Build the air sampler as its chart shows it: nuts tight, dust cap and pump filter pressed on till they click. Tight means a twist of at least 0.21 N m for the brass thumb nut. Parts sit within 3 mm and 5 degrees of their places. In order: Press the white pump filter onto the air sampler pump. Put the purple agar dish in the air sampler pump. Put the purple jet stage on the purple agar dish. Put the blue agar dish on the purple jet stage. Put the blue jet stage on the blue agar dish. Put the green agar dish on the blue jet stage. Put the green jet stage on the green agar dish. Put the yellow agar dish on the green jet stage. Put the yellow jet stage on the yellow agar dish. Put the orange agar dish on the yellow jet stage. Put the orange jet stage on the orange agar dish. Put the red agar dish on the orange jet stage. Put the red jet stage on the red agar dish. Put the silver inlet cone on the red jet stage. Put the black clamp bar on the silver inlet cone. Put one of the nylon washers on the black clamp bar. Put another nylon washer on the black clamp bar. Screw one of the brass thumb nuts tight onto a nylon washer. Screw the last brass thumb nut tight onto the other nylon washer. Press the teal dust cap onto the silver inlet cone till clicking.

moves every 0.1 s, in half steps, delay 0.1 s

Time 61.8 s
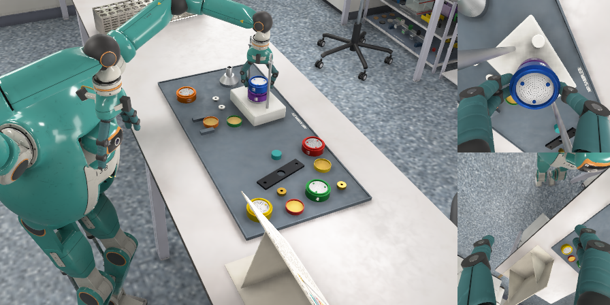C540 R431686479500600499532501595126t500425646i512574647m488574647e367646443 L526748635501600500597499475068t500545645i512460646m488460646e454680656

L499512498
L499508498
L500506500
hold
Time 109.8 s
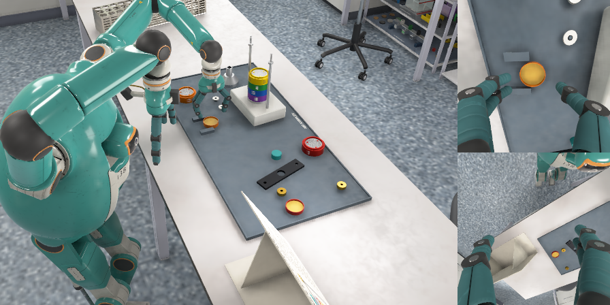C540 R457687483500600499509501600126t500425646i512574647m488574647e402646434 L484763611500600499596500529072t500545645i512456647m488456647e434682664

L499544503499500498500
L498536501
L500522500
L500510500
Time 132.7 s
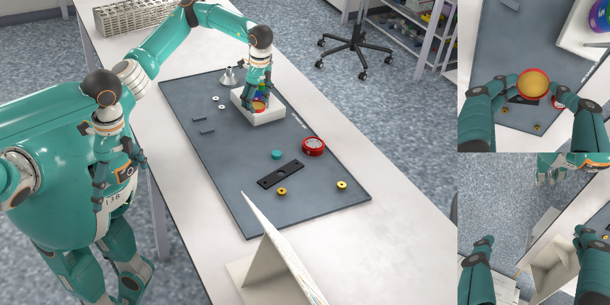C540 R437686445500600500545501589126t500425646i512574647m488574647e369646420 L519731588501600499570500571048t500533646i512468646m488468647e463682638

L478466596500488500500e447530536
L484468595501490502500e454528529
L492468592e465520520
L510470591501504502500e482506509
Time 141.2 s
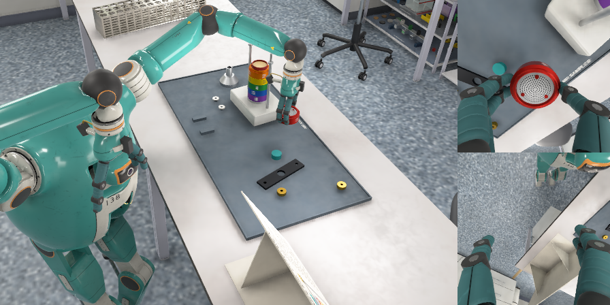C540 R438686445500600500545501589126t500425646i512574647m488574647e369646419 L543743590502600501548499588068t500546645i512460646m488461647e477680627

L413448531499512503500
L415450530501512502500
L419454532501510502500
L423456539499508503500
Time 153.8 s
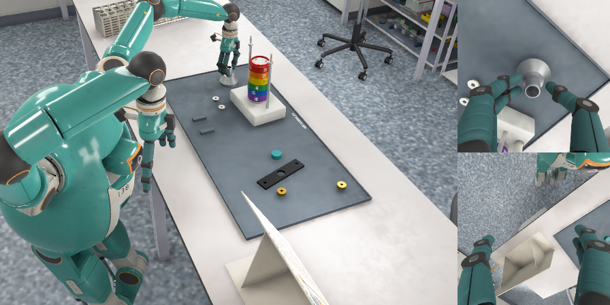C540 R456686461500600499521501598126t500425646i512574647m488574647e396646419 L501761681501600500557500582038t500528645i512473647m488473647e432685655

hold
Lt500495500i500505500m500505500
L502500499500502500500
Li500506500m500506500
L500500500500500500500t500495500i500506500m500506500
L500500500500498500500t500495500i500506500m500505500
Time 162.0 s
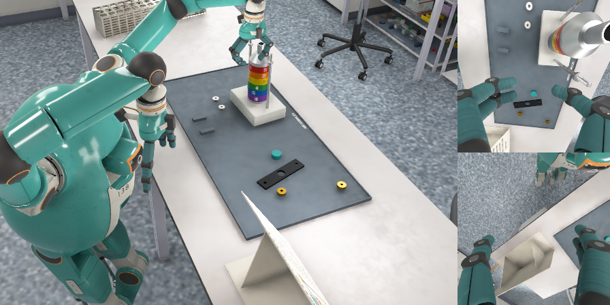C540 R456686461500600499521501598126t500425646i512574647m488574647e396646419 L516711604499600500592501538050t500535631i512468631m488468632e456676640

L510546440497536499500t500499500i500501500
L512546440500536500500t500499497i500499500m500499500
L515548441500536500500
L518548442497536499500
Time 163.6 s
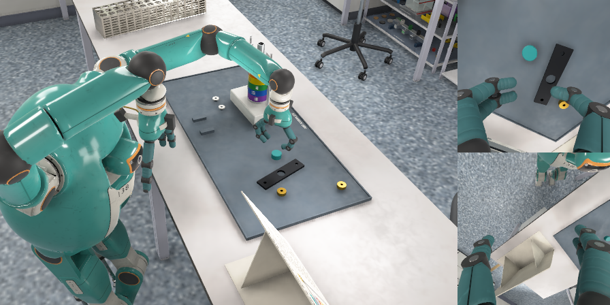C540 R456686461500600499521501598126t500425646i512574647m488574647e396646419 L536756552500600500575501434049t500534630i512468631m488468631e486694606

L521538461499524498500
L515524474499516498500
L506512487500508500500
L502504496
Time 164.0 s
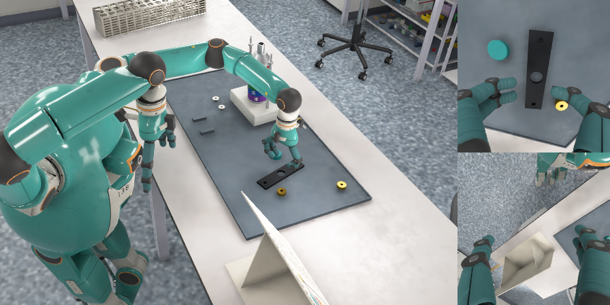C540 R456686461500600499521501598126t500425646i512574647m488574647e396646419 L540763544500600500564500423049t500534630i512468631m488468631e488698599

hold
hold
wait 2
L500510500500502500500
L499520498
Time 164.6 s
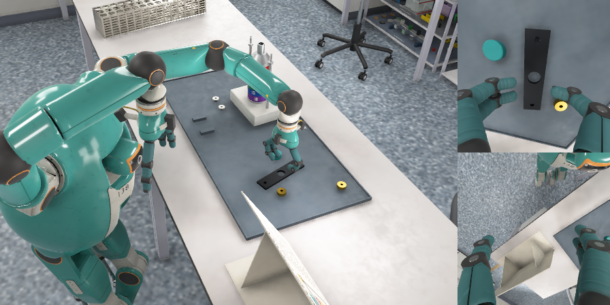C540 R456686461500600499521501598126t500425646i512574647m488574647e396646419 L540764544500600500563500422049t500534630i512468631m488468631e488699599

L499534498503502501500
L500540500
L500542500
L500534500
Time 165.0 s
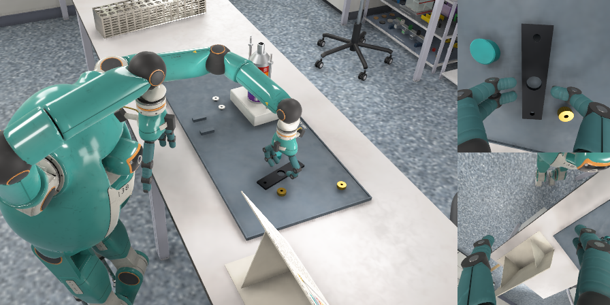C540 R456686461500600499521501598126t500425646i512574647m488574647e396646419 L540772544499600502562502422049t500534630i512468631m488468631e489703598

L500524500
L500516500
hold
hold
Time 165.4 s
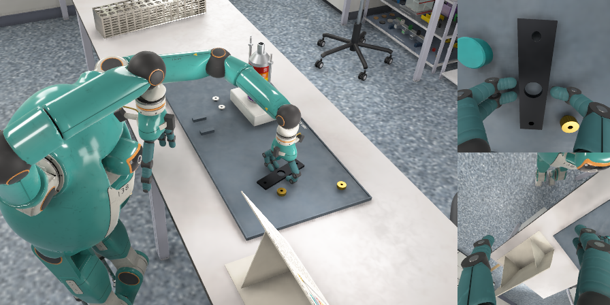C540 R456686461500600499521501598126t500425646i512574647m488574647e396646419 L540775544500600501562501422048t500533629i512468631m488468631e489704598

hold
Lt500501501
Lt500497501i500504500m500504500
L498506501t500489500i500511500m500511500
L498508501500502500500t500498500i500502499m500502499
Lt500494498i500505498m500505498
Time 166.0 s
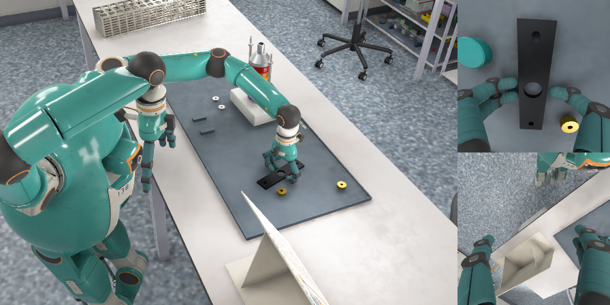C540 R456687461500600499521501598126t500425646i512574647m488574647e396646419 L540775544500600501562501422040t500529630i512472631m488472631e489704598

L499508503501500502500t500495498i500504498m500504498
hold
Lt500494499i500505499m500505499
hold
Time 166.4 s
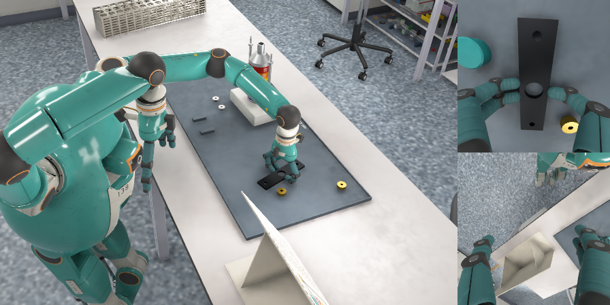C540 R456686461500600499521501598126t500425646i512574647m488574647e396646419 L540776544500600501562501421038t500528628i512473630m488473630e489705598

Lt500494499
hold
L499504503
L499494506501496502500
L497478511501494502500
L494454520500488500500
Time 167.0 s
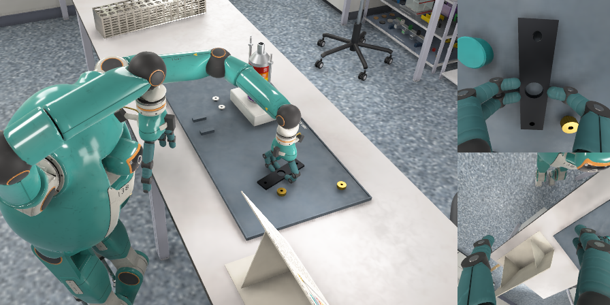C540 R456687461500600499521501598126t500425646i512574647m488574647e396646419 L539774545499600501564502423038t500528629i512473630m488473630e489704599

L490436530499482498500
L485432540500478500500
L485430547500476500500
L485430552500476500500
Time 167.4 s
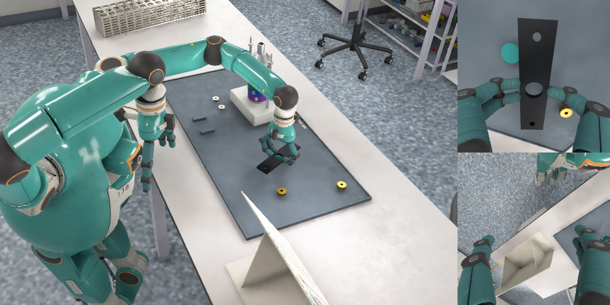C540 R456686461500600499521501598126t500425646i512574647m488574647e396646419 L537759553500600501575500434038t500528629i512473630m488473630e485696608

L483430553501476502500e474458542
L482432554501474502500e473458540
L481434552500474500500
L480436555500474500500
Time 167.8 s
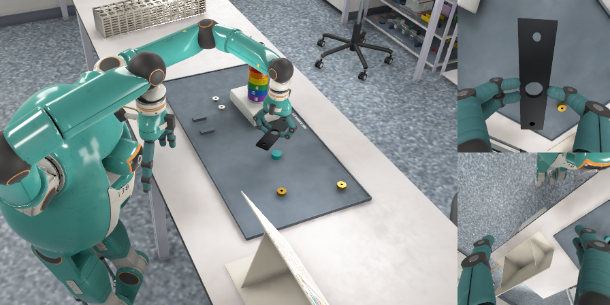C540 R456687461500600499521501598126t500425646i512574647m488574647e396646418 L533745565500600501587500450037t500528629i512473630m488473630e479687618

L481432557500472500500
L479436558501470502500
L479438558501470502500
L479440560500470500500t500493498i500505499m500505499
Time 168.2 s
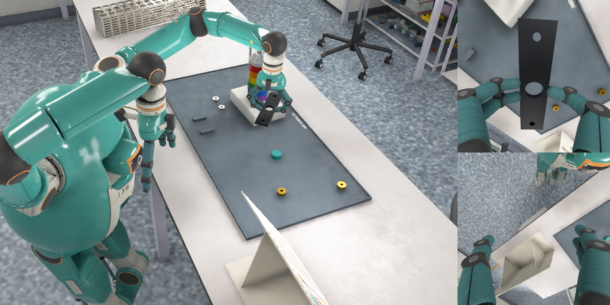C540 R456686461500600499521501598126t500425646i512574647m488574647e396646418 L528730578500600500596500470037t500527629i512474630m488474630e472682626

L479442560500470500500i500505499m500505499
L478444563501468502500t500493497
L478446566501468502500i500505499m500505499
L479450568500470500500
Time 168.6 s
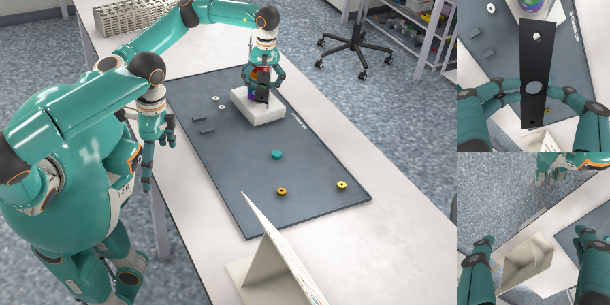C540 R456686461500600499521501598126t500425646i512574647m488574647e396646418 L524718592500600500600500494036t500527630i512474630m488474630e464678634

L480450569502470499500
L481454571503470501500
L482458573500470500500
L484464576500470500500
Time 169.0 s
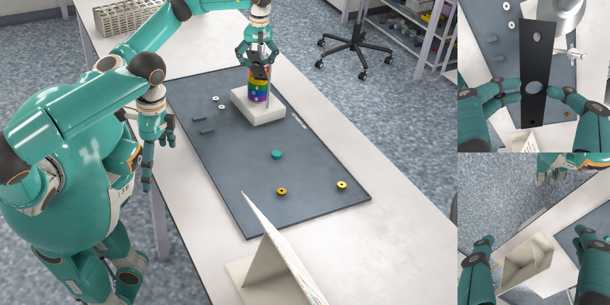C540 R456686461500600499521501598126t500425646i512574647m488574647e396646418 L519708608500600500599500517036t500527630i512474630m488474630e456676639

L486470580501470502500e472492515
L489480577501472502500
L493488573500474500500
L495494555500480500500
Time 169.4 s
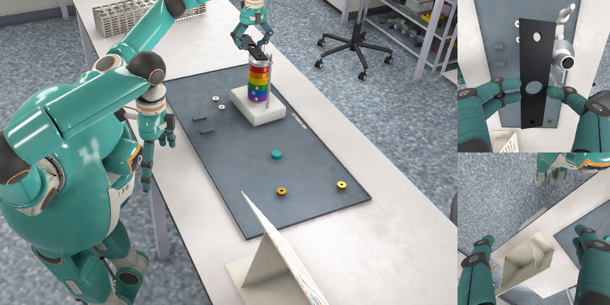C540 R456686461500600499521501598126t500425646i512574647m488574647e396646419 L517703625500600500593500538036t500527630i512474630m488474630e451676643

L496494535502486499500
L499496517
L500498504
hold
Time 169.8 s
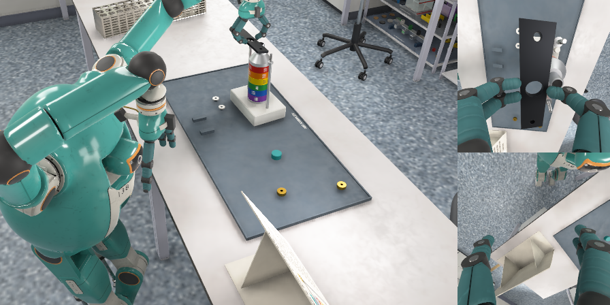C540 R456686461500600499521501598126t500425646i512574647m488574647e396646419 L517702630500600500590500544036t500527630i512474630m488474630e450676644

hold
L517500508504500491500
L533502515508500483500
L534504517510500482500
L530508514508502483500
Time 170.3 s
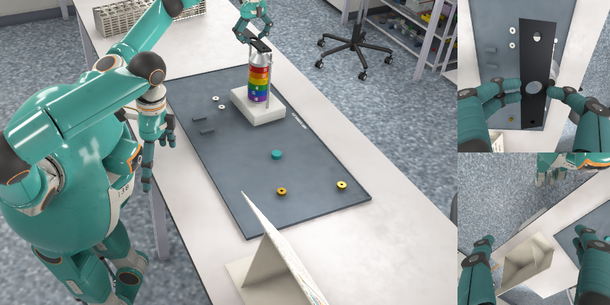C540 R456686461500600499521501598126t500425646i512574647m488574647e396646419 L521703632508600504590491543036t500527630i512474630m488474630e450676644

L521510511506500487500
L511512507504500491500
L505514504t500492495i500505499m500505499
L501516502
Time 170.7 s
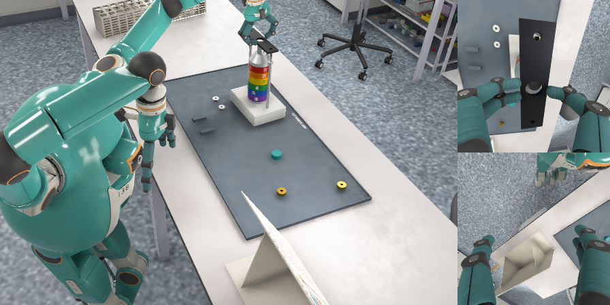C540 R456686461500600499521501598126t500425646i512574647m488574647e396646419 L526705634517598508589481542036t500527630i512474630m488474630e448677645

L500520500
L500524500
L500524500
L500522500
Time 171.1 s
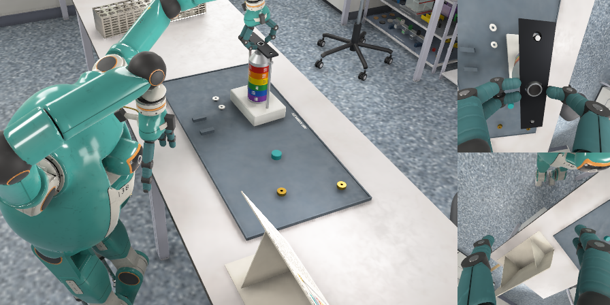C540 R456686461500600499521501598126t500425646i512574647m488574647e396646419 L526710634517598508589481542036t500527629i512474631m488474631e447678646

L500518500
L500514500
L499510498
L499506498
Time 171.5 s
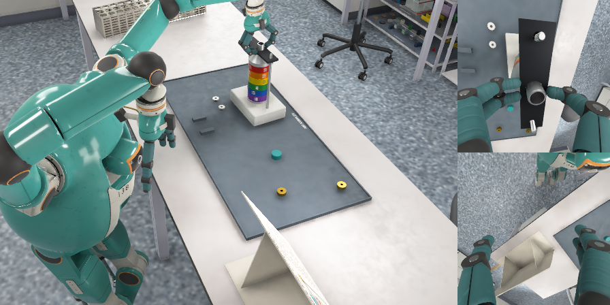C540 R456686461500600499521501598126t500425646i512574647m488574647e396646419 L526714634517598508589481542036t500527629i512474631m488474631e446679647

L500502500
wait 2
Lt500496498i500503499m500503499
Lt500500501i500501500m500501500
L500498500t500502500i500498500m500498500
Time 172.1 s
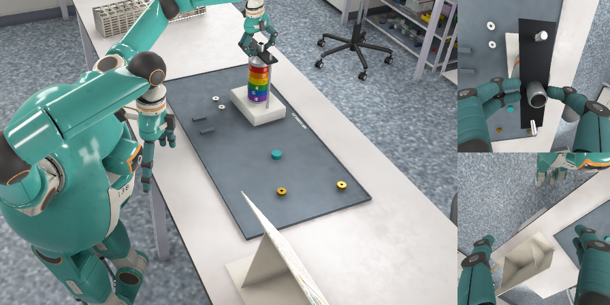C540 R456686461500600499521501598126t500425646i512574647m488574647e396646419 L526715634517598508589481542036t500527629i512474631m488474631e446679647

L500494500t500503500i500497500m500497500
L500482500501500502500t500504499i500495500m500495500
L500468500499500503500t500507503i500491506m500491506
L500458500498500504500t500508506m500492506
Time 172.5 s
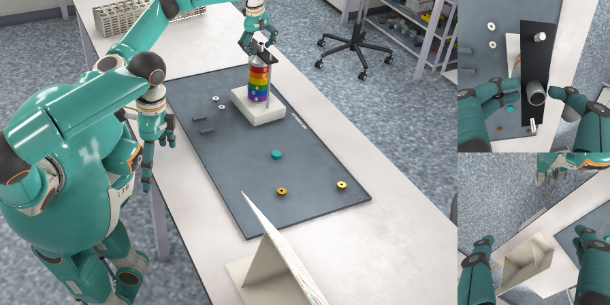C540 R456686461500600499521501598126t500425646i512574647m488574647e396646419 L526712634516598508589482542043t500531630i512471631m488471631e447678646

L500454500498500504500
L497460499499500503500t500503503
L490466499499500503500
L475470497498500504500
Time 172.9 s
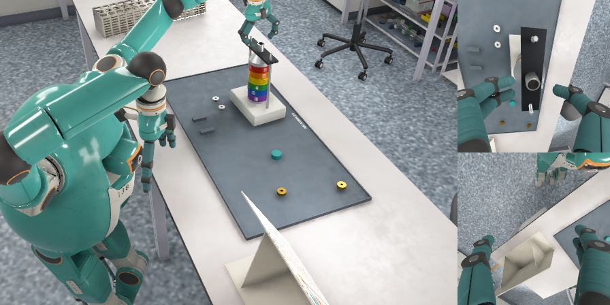C540 R456686461500600499521501598126t500425646i512574647m488574647e396646419 L525703634514599506589485543057t500538636i512464637m488463637e450676644

L457474496498500504500
L440484495500500504500
L433496495500500504500
L440512495498500504500
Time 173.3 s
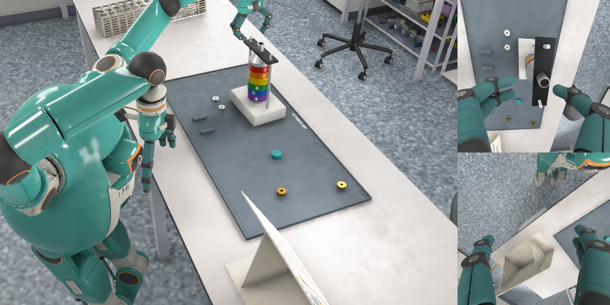C540 R456686461500600499521501598126t500425646i512574647m488574647e396646419 L515698633511599506590488543057t500538635i512464637m488463637e443677648

L447530498498500504500
L450552503498500504500
L450572507498500504500
L452584514498500504500
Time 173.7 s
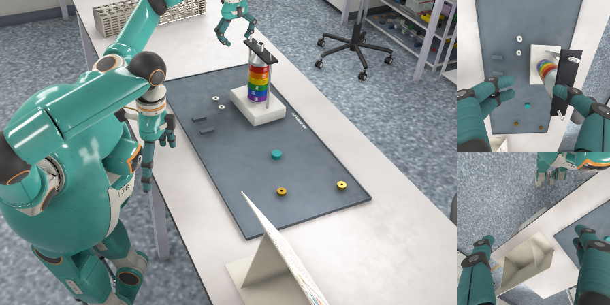C540 R456686461500600499521501598126t500425646i512574647m488574647e396646419 L503707633509599505590490543057t500538635i512464637m488463637e431680653

L451590519498500504500e437520520
L454590524496500505500
L456590528
L456592535498500504500
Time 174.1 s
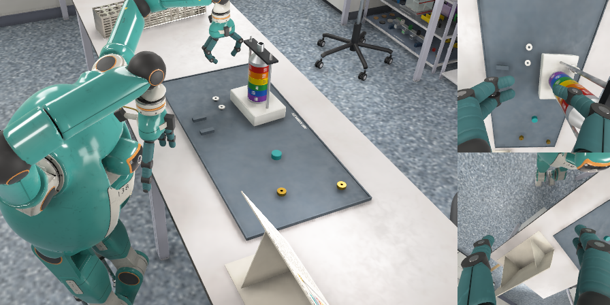C540 R456686461500600499521501598126t500425646i512574647m488574647e396646419 L493727638506600503590493543057t500538635i512464637m488463637e416684657

L458588535498500504500
L467586535498500504500
L480584532498500504500
L496576524499500503500e503504501
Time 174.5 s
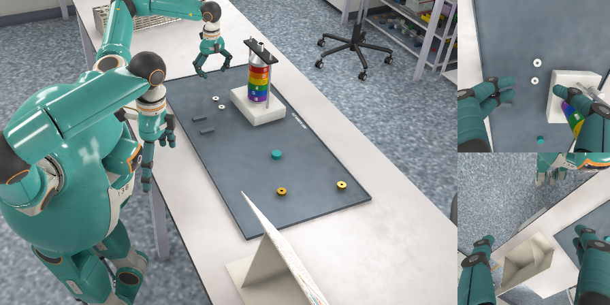C540 R456686461500600499521501598126t500425646i512574647m488574647e396646419 L484746645503600501590497543057t500538635i512464637m488463637e408684657

L510564515499500503500e520504502
L517550508499500503500e531502500
L518538506499498503500
L511522503
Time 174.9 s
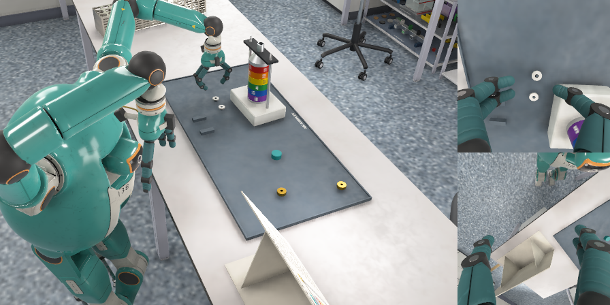C540 R456687461500600499521501598126t500425646i512574647m488574647e396646419 L486760649500600501590500543057t500538635i512464637m488463637e414685658

L506506501500500500500
L500500500
hold
hold
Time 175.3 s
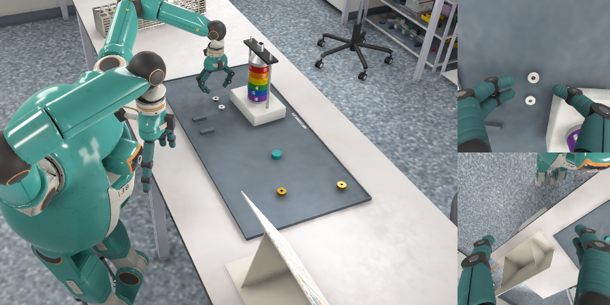C540 R456686461500600499521501598126t500425646i512574647m488574647e396646419 L487761649500600501590500543057t500538635i512464637m488463637e415685657

hold
L502510499498500501500t500491494i500508494m500508494
L502520499t500495498i500501500m500501500
L503532498498502501500i500502500m500502500
L502538499t500497497i500503497m500503497
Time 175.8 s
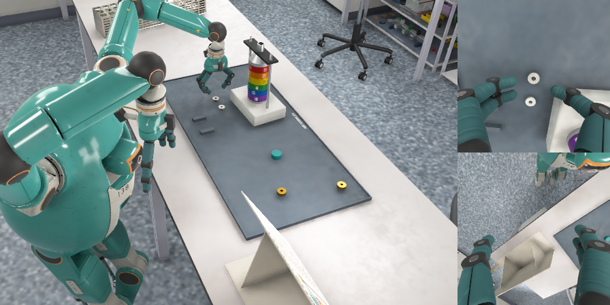C540 R456686461500600499521501598126t500425646i512574647m488574647e396646419 L488764649499600500590501543048t500532632i512467634m488467634e417685657

L501538497t500494497i500508495m500508495
L500534500t500502502i500499500m500500499
L500524500t500500501i500501498m500501498
L500514500t500501499i500503499m500504499
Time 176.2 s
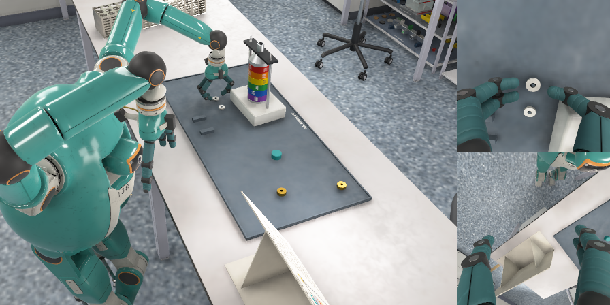C540 R456686461500600499521501598126t500425646i512574647m488574647e396646419 L488772648499600499590501543043t500530632i512470633m488470632e420685657

Li500502498m500502498
L500502500t500499498i500504499m500504499
Lt500498499i500501500m500501500
Lt500495499i500503499m500503499
Lt500495500i500505500m500505500
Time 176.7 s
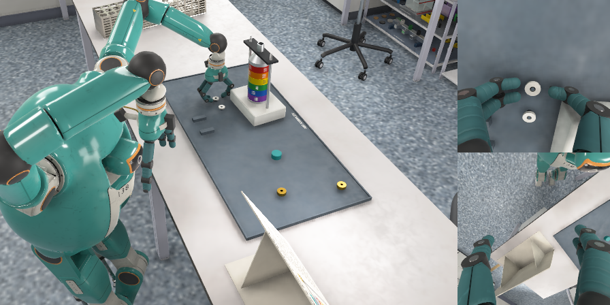C540 R456686461500600499521501598126t500425646i512574647m488574647e396646419 L488774648499600499590501543038t500529629i512474631m488474630e420685657

Lt500496500i500505500
Lt500497500i500505500m500504500
Lt500497500i500505500m500505500
Lt500497500i500505500m500505500
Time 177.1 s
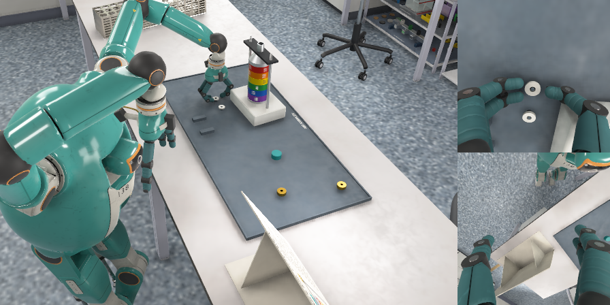C540 R456686461500600499521501598126t500425646i512574647m488574647e396646419 L488774648499600499590501543028t500524629i512479630m488479630e420685657

Lt500497500i500505500
Lt500496500i500505500m500505500
Lt500496500i500505500m500505500
Lt500496500i500505500
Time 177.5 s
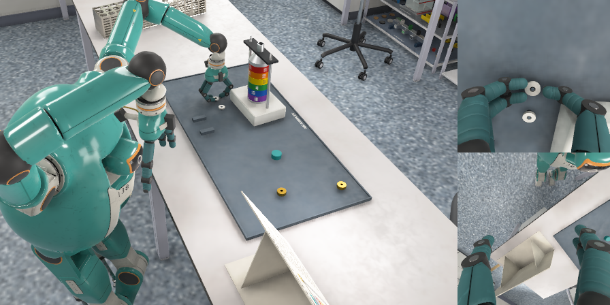C540 R456686461500600499521501598126t500425646i512574647m488574647e396646419 L488774648499600499590501543019t500520630i512485630m488484630e420685657

Lt500496500i500505500m500505500
Lt500500499i500501499m500501499
Lt500498498i500502498m500502498
hold
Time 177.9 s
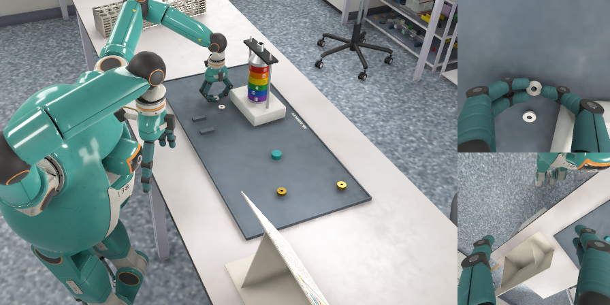C540 R456686461500600499521501598126t500425646i512574647m488574647e396646419 L488774648499600499590501543016t500519629i512486631m488486631e420685657

Lt500496499i500504499m500504499
Li500504499
Lt500497499m500504499
hold
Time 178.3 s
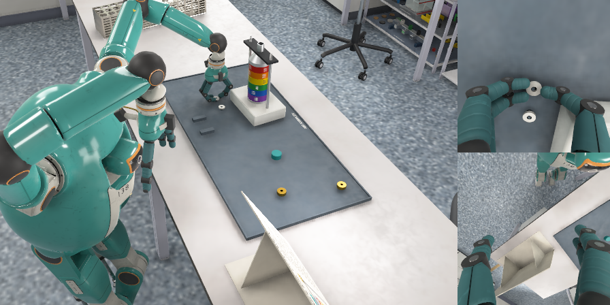C540 R456686461500600499521501598126t500425646i512574647m488574647e396646419 L488773648499600499590501543015t500518629i512487631m488486631e420685657

hold
L502500499
L503490498500498500500
L506474499
L511450503500496500500
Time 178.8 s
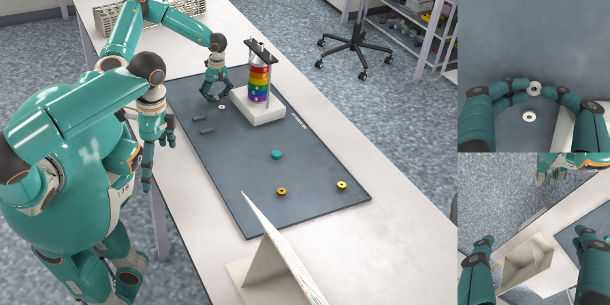C540 R456686461500600499521501598126t500425646i512574647m488574647e396646419 L488772648499600499590501543015t500518629i512487631m488486631e419684657

L514432508500492500500
L518414510500490500500
L522402512500492500500e500502500
L524400511500492500500e510504501
